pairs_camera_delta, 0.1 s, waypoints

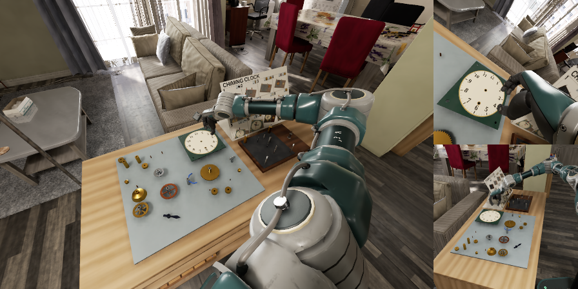R -32 -69 769, -2 66 75, -45 -68 58, 31, tips 15 24 125, 24 70 126, 7 70 125, -10 40 66, -22 39 59. Base. Head -49 47. Camera 649, 0 -68 -73

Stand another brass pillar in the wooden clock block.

position x=-56 y=+12 z=-12 rotation rx=-0.1 ry=-2.8 rz=-3.3 grip=-1 thumb thumb_x=+0 thumb_y=+0 thumb_z=+0 index index_x=+0 index_y=+0 index_z=+0 middle middle_x=+0 middle_y=+0 middle_z=+0 ring ring_x=+0 ring_y=+0 ring_z=+0 little little_x=+0 little_y=+0 little_z=+0 | base forward=+0 left=+1 turn_left=+0.0 | head pan=+0.1 tilt=+0.0
